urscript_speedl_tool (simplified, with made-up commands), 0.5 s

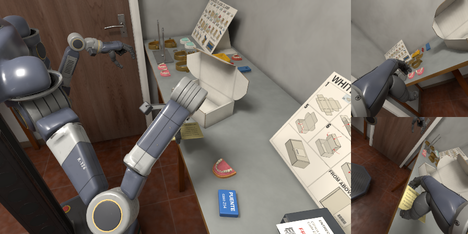R -17 492 544, 0 100 0, -20 0 98, 69, tips 15 6 124, 24 90 125, 7 90 125, -10 42 56, -22 42 51. L -255 464 1035, 42 88 22, -78 47 -41, 60, tips 15 -10 124, 24 -84 125, 6 -85 125, -10 -40 66, -21 -39 59. Base. Camera 598, -2 62 78, 100 3 0

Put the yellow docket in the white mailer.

right: speedl(in_tool([-0.045, 0.080, -0.006, -0.01, -0.01, 0.47]), a=5)
right: rq_move(111)
right: set_thumb([0.000, 0.000, 0.000])
right: set_index([0.000, 0.000, 0.000])
right: set_middle([0.000, 0.000, 0.000])
right: set_ring([0.000, 0.000, 0.000])
right: set_little([0.000, 0.000, 0.000])
left: speedl(in_tool([0.000, 0.000, 0.000, 0.00, 0.00, 0.00]), a=5)
left: rq_move(96)
left: set_thumb([0.000, 0.000, 0.000])
left: set_index([0.000, 0.000, 0.000])
left: set_middle([0.000, 0.000, 0.000])
left: set_ring([0.000, 0.000, 0.000])
left: set_little([0.000, 0.000, 0.000])
set_base([0.000, 0.000, 0.000])
